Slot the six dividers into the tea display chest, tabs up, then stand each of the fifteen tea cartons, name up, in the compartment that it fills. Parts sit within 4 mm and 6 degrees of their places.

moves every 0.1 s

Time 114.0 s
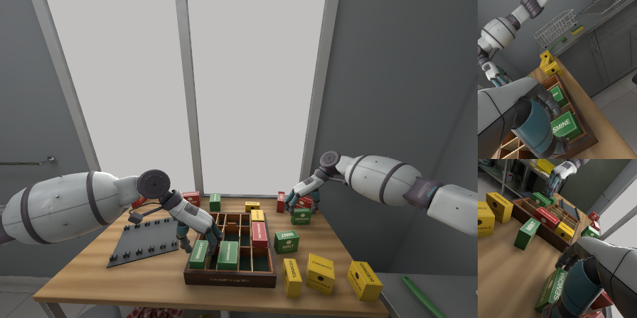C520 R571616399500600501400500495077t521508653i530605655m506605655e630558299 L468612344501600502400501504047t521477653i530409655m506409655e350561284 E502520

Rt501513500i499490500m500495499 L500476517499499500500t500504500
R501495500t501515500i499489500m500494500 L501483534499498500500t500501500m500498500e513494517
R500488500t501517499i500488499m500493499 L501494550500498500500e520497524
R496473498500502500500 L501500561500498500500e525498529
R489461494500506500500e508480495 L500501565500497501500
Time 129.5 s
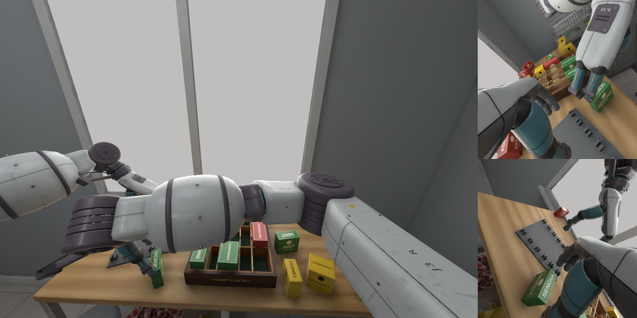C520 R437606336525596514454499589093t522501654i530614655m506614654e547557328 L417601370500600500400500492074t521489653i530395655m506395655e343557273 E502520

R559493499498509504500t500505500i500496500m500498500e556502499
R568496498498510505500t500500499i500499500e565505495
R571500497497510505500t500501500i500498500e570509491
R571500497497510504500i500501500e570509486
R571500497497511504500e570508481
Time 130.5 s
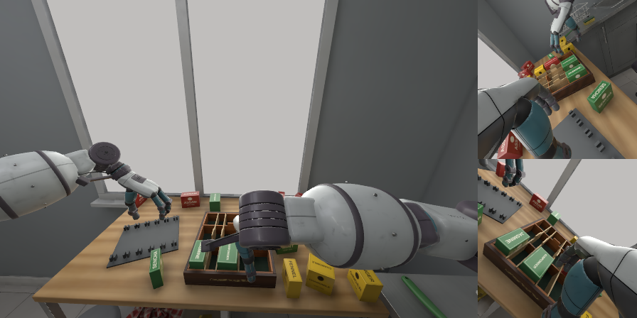C520 R509604333508600501489499599090t521503653i530613655m506613654e619563306 L417601370500600500400500492074t521489653i530395655m506395655e342556273 E502520

R569500497499510505500e567500445
R566500497499509505500e561499441
R555505497499508504500e546500448
R540509498500506502500e532502460 L500500500
R521513499500503501500
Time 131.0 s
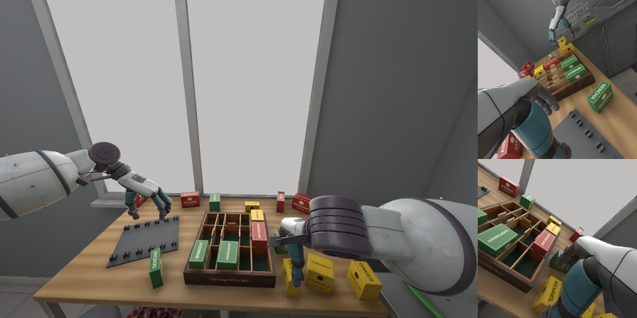C520 R537606332500600500503500600090t521503653i530613655m506613654e647564279 L417601370500600500400500492074t521489653i530395655m506395655e342557273 E502520

R508514500
R501510500
hold
hold
hold
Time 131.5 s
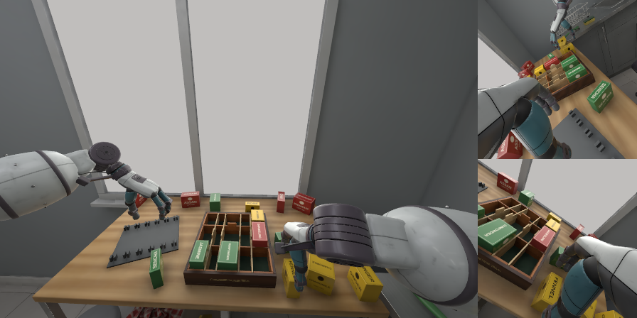C520 R538610332500600500503500600090t521503653i530613655m506613654e649565276 L417601370500600500400500492074t521489653i530395655m506395655e343556273 E502520

R500503501t500501500i500498500m500498500 L501500499500498500500t500502500i500498500m500498500
R500507502t500505500i500494500m500495500 L502500497500494500500t500505500i500494500m500495500
R499513501t500508500i500491500m500492500 L504500493500487500500t500509500i500491500m500492500
R499517500500500499500t500510500i500490500m500490500 L507500488500479500500t500510500i500490500m500490500
R500515500t500511500i500490500m500489500 L509500483500473500500t500509500i500492500m500491500
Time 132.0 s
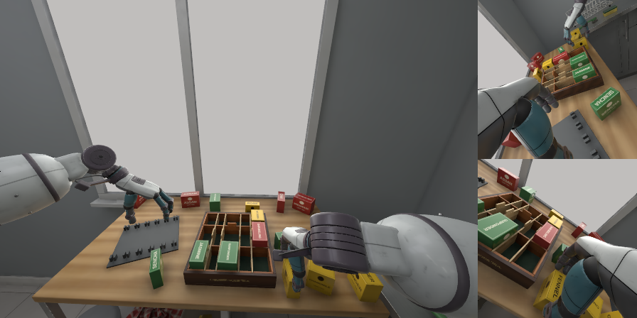C520 R538615332501600500503500600070t522512653i530602655m506603654e649568276 L419601366499600499405499469095t521499653i530384655m505384655e339556267 E502520

R501509500t500510500i500495500m500490500 L511500481501469500500
R500504500t500498500i499500500m500495500 L512499481501467500500
Rt500503500i500497500m500499500 L512500481501466500500
Rt500510499i500492499m500498499 L512500481501466499500e492493479
R501500500t501517498i500489499m500497499e501497499 L512500481501467499500e493494485
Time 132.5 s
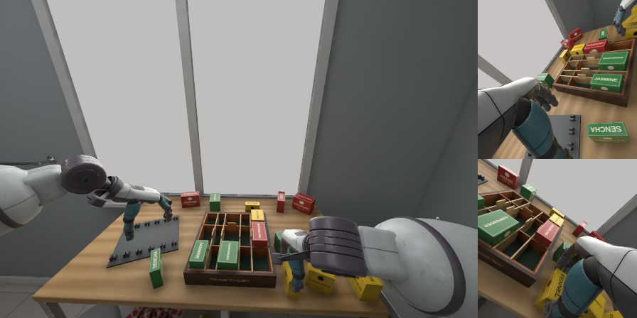C520 R538617332501600500503500600063t521515653i530598654m506599654e649569276 L425601356499600499440498420102t521503653i530381655m505381655e333553253 E502520

R501495500i500491499m500496499e502494499 L512499481501467500500e496497493
R500488501t501518498i500488499m500493499e500492501 L512500481501467500500e499498500
R497474505e497487508 L512504481501467500500
R493460511 L512507481500467500500
R486454525 L511512482500467501500
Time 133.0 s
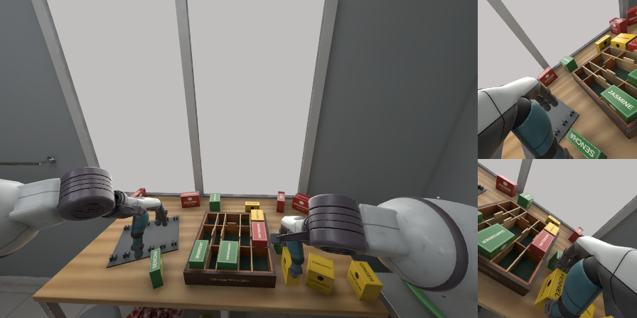C520 R536604335500600500503500600062t522516653i530598655m506598654e647564279 L431603346501600499497499400102t521503653i530381655m505381655e333553254 E502520

R478456538 L511516483500467501500
R472467549e468485539 L510519484500470501500e515506532
R470480555e465489538 L509518487499475501500
R469490557e463495536 L506512491499483501500
R468498556501501501500e462500533 L504507494499491501500
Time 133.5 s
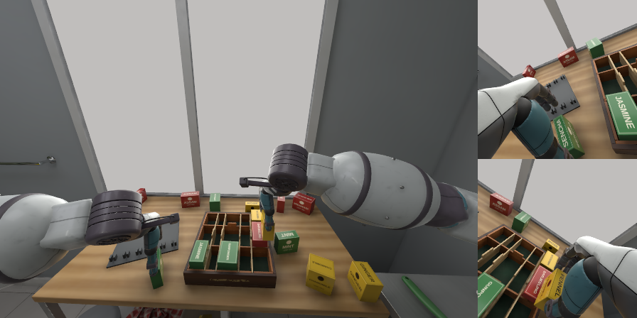C520 R521591362501600499503501600062t522516653i530598655m506598654e630557298 L435610339501600499540499408102t521503653i530381655m505381655e339556267 E502520

R468502555501501501500e462501530 L501503497
R469503554e463501527
R473505549e465502523
R478505541e470503518
R486504526e481502511
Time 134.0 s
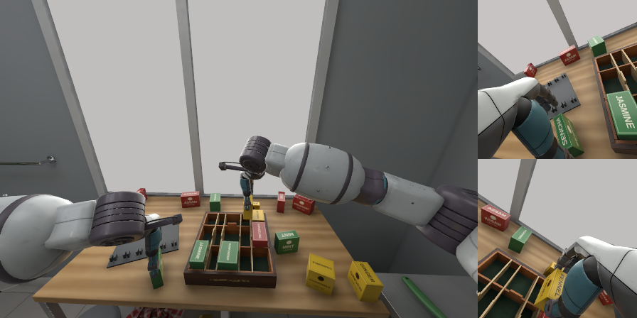C520 R507593387500600498504502600062t522516653i530598655m506598654e611557312 L436611339500600499541499409102t521503653i530381655m505381655e340557268 E502520

R493503513
hold
hold
R501501500
hold
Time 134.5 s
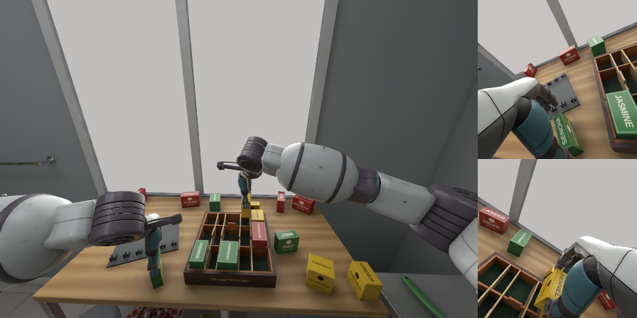C520 R506593389500600500504500600062t522516653i530598655m506598654e608558314 L436610339500600499541499409102t521503653i530381655m505381655e340557269 E502520

hold
hold
R500503500
R499505500
R499507501501499499500
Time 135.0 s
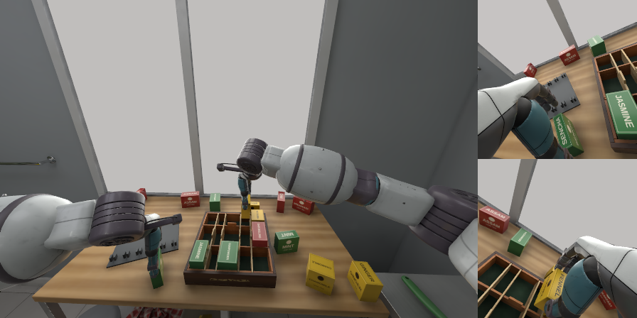C520 R505594389500600500504500600062t522516653i530598655m506598654e608558313 L436611339500600499541499409102t521503653i530381655m505381655e340557269 E502520

R499507502
R500510501
R500512500
R500514499
R500514500
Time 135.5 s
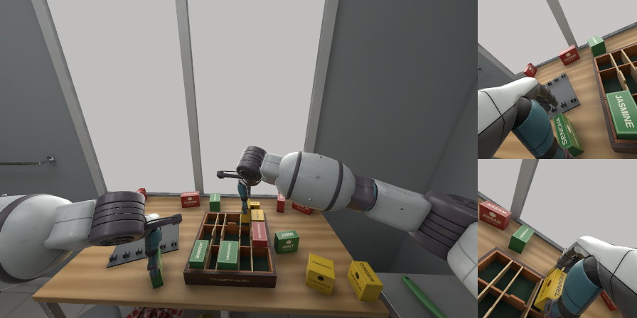C520 R505601390501600501503499600062t522516653i530598655m506598654e608561313 L436611339500600499541499409102t521503653i530381655m505381655e340557269 E502520

R500513500
R500510500
R500510500e501501499
R500512500
R500516499
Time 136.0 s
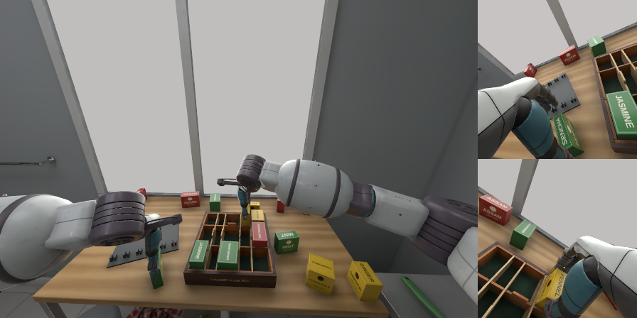C520 R505607390501600501503499600062t522516653i530598655m506598654e609564313 L436611339500600499541499409102t521503653i530381655m505381655e340557269 E502520

R500520499
R500519500
R500513500
R500506500 L500500500
hold
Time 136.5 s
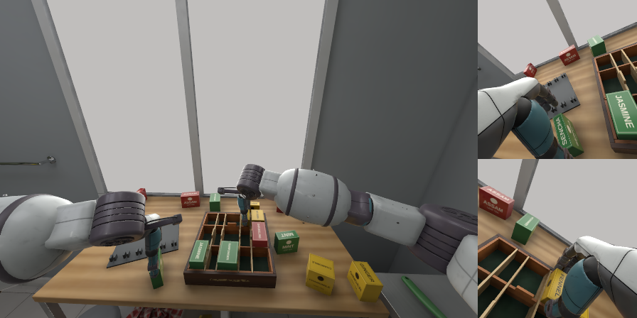C520 R505614390501600501503499600062t522516653i530598655m506598654e609569312 L436611339500600499541499409102t521503653i530381655m505381655e340557269 E502520

hold
R500502500t501513499i499491499m500495499 L500503500t500499500m500501500
Rt500504500i500497500m500498500 L500507500500501500500t500496500i500503500m500504500
Rt500499500i500501500m500501500 L500513500500502500500t500492500i500507500m500508500
R500501500 L500517500t500490500i500509500m500510500
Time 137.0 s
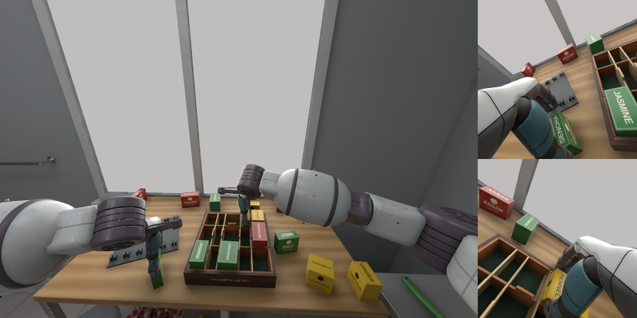C520 R505614390501600501503499600065t521514653i530599655m506600654e609569312 L436615339500600498540499408090t521497654i530387655m506387655e340558268 E502520

Ri500501500m500501500 L500514500t500490500i500509500m500511500
R500499500t500499500m500501500 L500509500t500490500i500509500m500511500
R500493500t500497500i500503500m500503500 Lt500497500i500508500m500505500
R501487499500499500500t500494500i500508500m500507500 Li500498500m500500499
R504479495500497500500t500492500i500510500m500509500e507486498 Lt501491500i500501500m500501499
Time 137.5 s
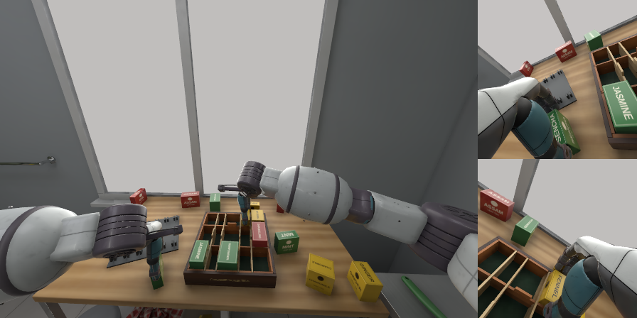C520 R506611389501600501502499600076t521509653i530606655m505605654e609568312 L436618339500600499539499408078t521492653i530393655m506394655e340559268 E502520

R511475489500494500500t500491500i500510500m500510500 L500500499t501484500i500505500m500504499
R523481479500487500500t500495500 L500494500i500508500
R534493467499480500500 L502485500500501500500t500484499i500510499m500508499
R543499459499475500500 L509469501500502500500
R547500455499473501500e561497447 L518456502500505500500e508483516
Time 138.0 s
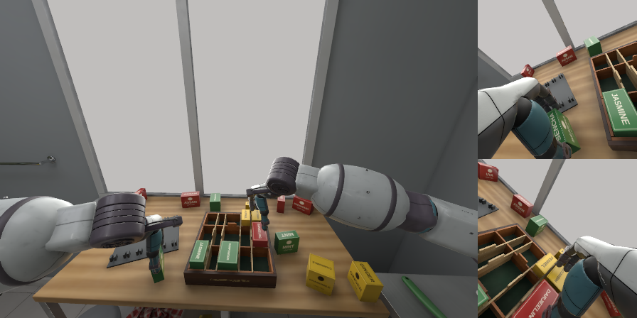C520 R521605374502600502470499595090t521503653i530613655m505613654e628564299 L438609339501600499537499407074t522489654i530394655m505395654e340558268 E502520

R548500453499472501500e559494442 L535451505500510500500e517481530
R548500453499472501500 L551455506499515501500e526484543
R548500454498472501500 L563471508499518501500e534488550
R548501454498472501500 L567487508500519500500e537494548
R547501454498472501500 L562499508500518500500t500483498i499507500m501512499e535501542
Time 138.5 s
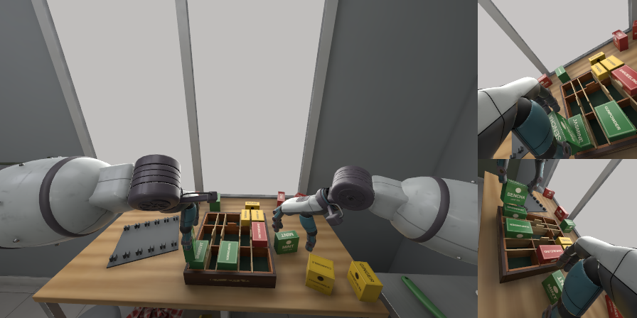C520 R546605349501600502427499568090t521503653i530613655m505613654e655561267 L467593343499600498509498400069t522487653i530400654m504393654e354550290 E502520

R545500456498473500500 L552504505500516500500e530503533
R537503464498478500500 L534504503500511499500
R526508473498484501500 L517502502t499487499i499502500m502511499
R514512485498490500500 L505502501501502499500t498489499i499500500
R506512494 Lt498491500i499499500m502510499
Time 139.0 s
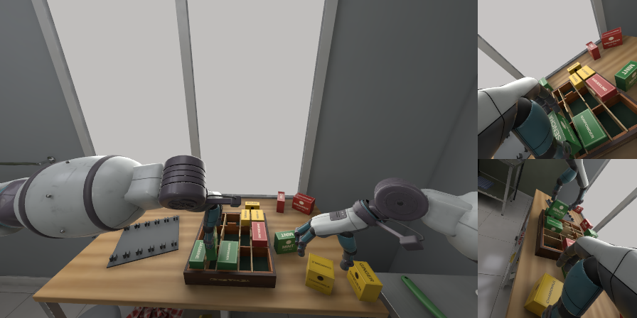C520 R560607335500600502410499543090t521503653i530613655m505613654e665559246 L480594344499600499495499400068t522486653i530401655m505393655e364551301 E502520

R502509499 L499501501500500499500t498492500i499499500
R501504500499500500500
hold
R500500500 Lt499489499i499500500m501513498
Lt499488499
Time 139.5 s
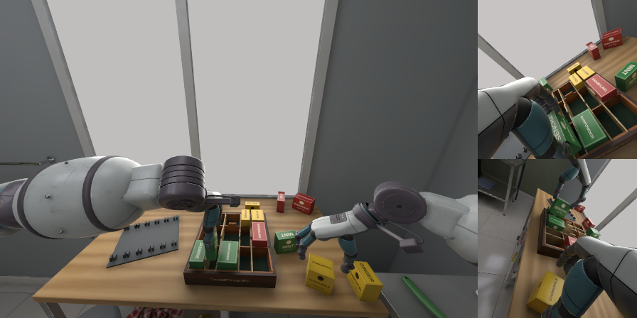C520 R561609335500600501410500543090t521503653i530613655m505613654e665560246 L480595344500600499495499400069t521487653i530401655m505393655e364552300 E502520

L501501500501503502500m502512499
L502503499501506503500m502510499
L502504499501507503500t499489499
L502504499501506503500
L501508499t499490499
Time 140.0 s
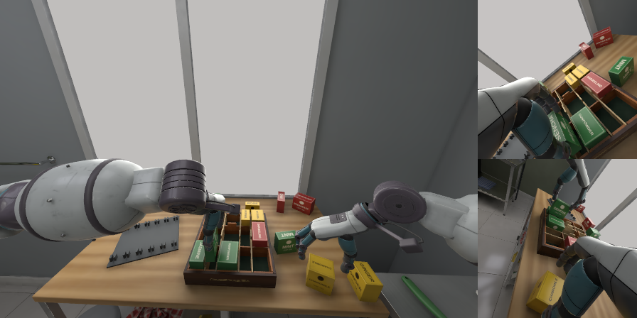C520 R561609335500600501410500543090t521503653i530613655m505613654e665560246 L480596344495600501486500401069t522486653i530401655m505393655e364552300 E502520

L501512500i499499500
L500515500
L500514500t498491500
L500513500e499503499
L500511500
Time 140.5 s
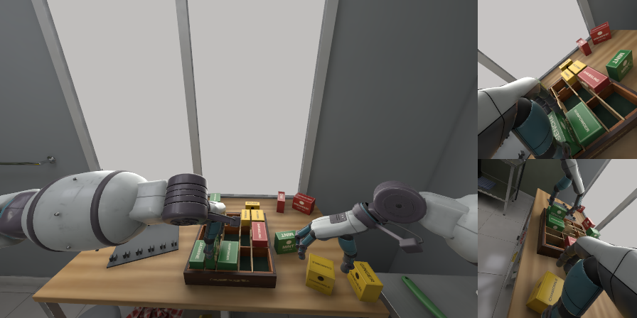C520 R561609335500600501410500543090t521503653i530613655m505613654e665560246 L481604344495600501486500401069t521487653i530401655m505393655e364555300 E502520

L500511500t499489499m501512499
L500514499t499488499i499500500m501513498
L499515499i499501500
L499514500m501511499
L500508500i499500500
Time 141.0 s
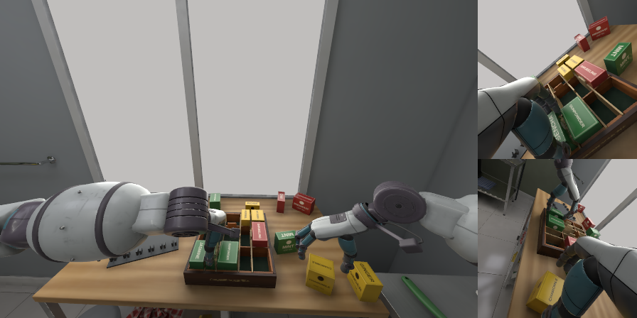C520 R561610335500600501410500543090t521503653i530613655m505613654e665560246 L480611344495600501486500401069t521487653i530402655m505393655e364559299 E502520

hold
hold
Lt499490499
L500502500500501500500i500499500
L500502500501501501500m502510499
hold
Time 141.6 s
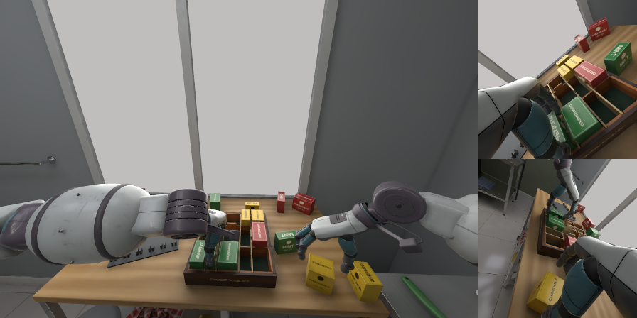C520 R561610335500600501410500543090t521503653i530613655m505613654e665560246 L480611344495600502485502401069t521487653i530401655m505393655e364559299 E502520

L501501500501501501500
L501501500501501502500
L501501500
hold
L500501500500500500500
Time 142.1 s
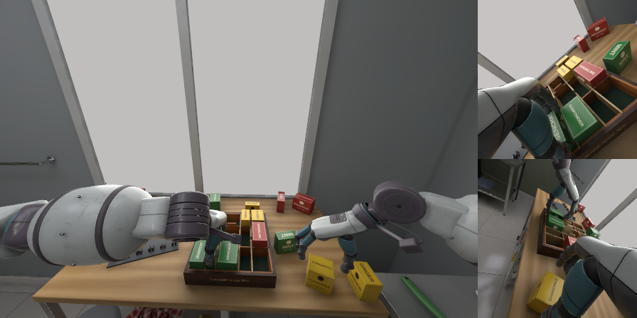C520 R561610335500600501410500543090t521503653i530613655m505613654e665560246 L481611344493600504484503401069t521486653i530401655m506393655e365559300 E502520

hold
hold
R500502500t500502500i500499500m500498500 Lt500493500m501508499
R500506500t500506500i500495500m500495500 L500502501t500498500m500503500
R501511500500500501500t500509500i500492500m500492500 Lt500501500m500499500
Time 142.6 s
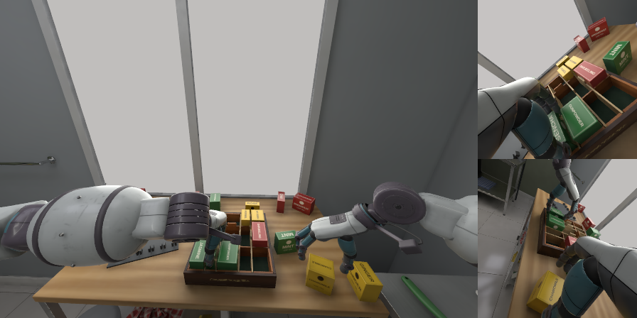C520 R561611335500600501410500543086t521505653i530612655m505611654e665560246 L481611344493600505484503401070t521487653i530401655m505393655e364560300 E502520

R501515500t500510500i500490500m500490500 L500501500i500499500
R500514500t500511500i500489500m500489500 Li500498500m500499500
R499509501t500510500i500489500m500490500 L500500501t500501500i500498500m500499500
Rt500502500i500499500m500499500 L500494501t500503500i500495500m500497500
Rt501509499i500497499m500500499 L500488501t500507500i500489500m500494500
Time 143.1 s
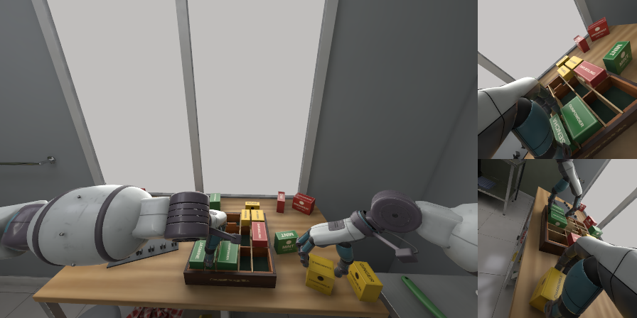C520 R561615335499600501410499543064t521514653i530599655m506599655e665562246 L481610344493600504484503401075t521489653i530398655m505390655e365559300 E502520

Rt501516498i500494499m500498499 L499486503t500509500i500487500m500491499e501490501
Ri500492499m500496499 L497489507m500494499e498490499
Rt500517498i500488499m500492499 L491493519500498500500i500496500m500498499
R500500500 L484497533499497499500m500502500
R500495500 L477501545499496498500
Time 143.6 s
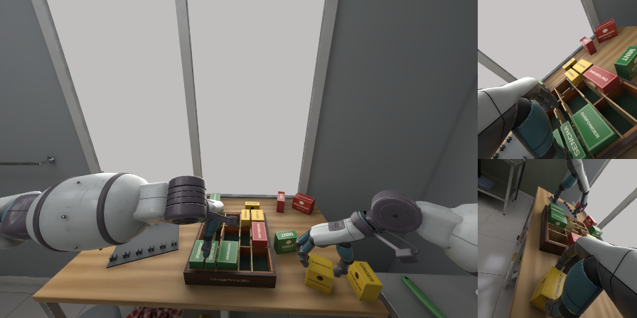C520 R561616335499600501410499543062t521517653i530599654m505600654e665562246 L477605352493600503486503401093t521498653i530386655m505383654e363556299 E502520

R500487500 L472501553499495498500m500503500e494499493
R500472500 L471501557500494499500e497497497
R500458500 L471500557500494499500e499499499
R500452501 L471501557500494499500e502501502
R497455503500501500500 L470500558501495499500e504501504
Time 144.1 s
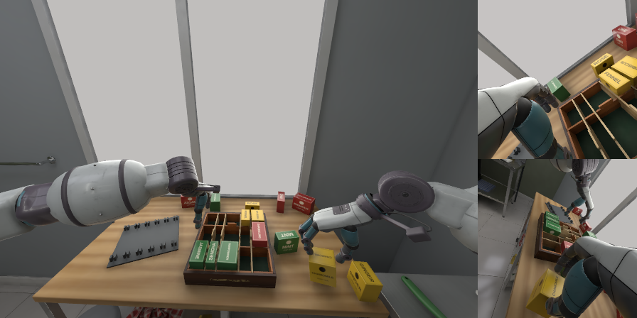C520 R561599335499600501410499543045t521527652i530592654m505595653e665558246 L462606381495600500497500400092t521498653i530386655m505386654e362556298 E502520

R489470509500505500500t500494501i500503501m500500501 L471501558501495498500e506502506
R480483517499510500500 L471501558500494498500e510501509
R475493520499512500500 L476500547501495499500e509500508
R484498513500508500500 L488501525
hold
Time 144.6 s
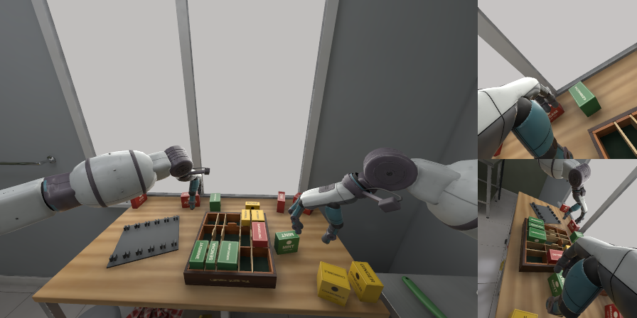C520 R552590341499600500416500555052t521522653i530594655m505595654e661556256 L450607405498600499504499400092t521498653i530386655m505386654e366556301 E502520

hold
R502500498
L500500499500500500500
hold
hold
